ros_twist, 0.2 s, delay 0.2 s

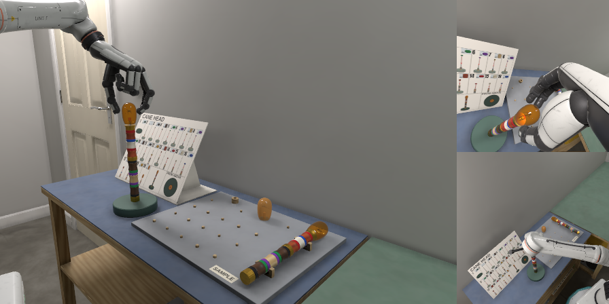R 512 284 330, -2 -2 -100, 88 -48 0, 49, tips 21 32 176, 34 103 178, 9 102 178, -14 58 85, -31 57 78. Base. Camera 220 -689 429, 54 80 -24, 83 -56 0

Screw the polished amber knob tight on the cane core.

twist: {linear: {x: 0.004, y: -0.002, z: 0.002}, angular: {x: 0.02, y: -0.02, z: 1.56}}
gripper: {position: 0.050}
thumb: {thumb_x: 0.000, thumb_y: 0.000, thumb_z: 0.000}
index: {index_x: 0.000, index_y: 0.000, index_z: 0.000}
middle: {middle_x: 0.000, middle_y: 0.000, middle_z: 0.000}
ring: {ring_x: -0.001, ring_y: -0.001, ring_z: 0.013}
little: {little_x: 0.002, little_y: -0.008, little_z: 0.011}
cmd_vel: {linear: {x: 0.000, y: 0.000}, angular: {z: 0.00}}
